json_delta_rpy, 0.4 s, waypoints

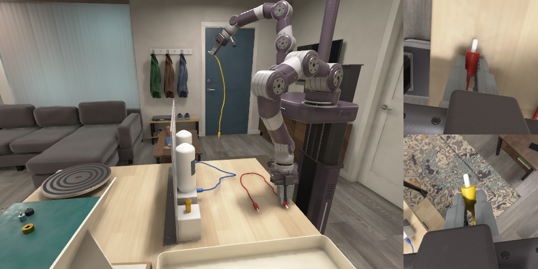R 398 -464 632, 56 -35 -75, -53 -85 0, 15. L 228 310 24, 1 24 -97, 100 -3 0, 15. Base. Camera 632 938 540, -10 -94 -33, -99 11 -1

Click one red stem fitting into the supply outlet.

{"right": {"position": {"x": 0.0, "y": -0.5, "z": 0.0}, "rotation": {"roll": 0.1, "pitch": 0.0, "yaw": 0.0}, "grip": 0.00}, "left": {"position": {"x": 13.4, "y": 39.6, "z": 53.2}, "rotation": {"roll": -2.6, "pitch": 3.1, "yaw": -18.3}, "grip": 0.00}, "base": {"forward": -0.1, "left": 0.0, "turn_left": 0.0}}
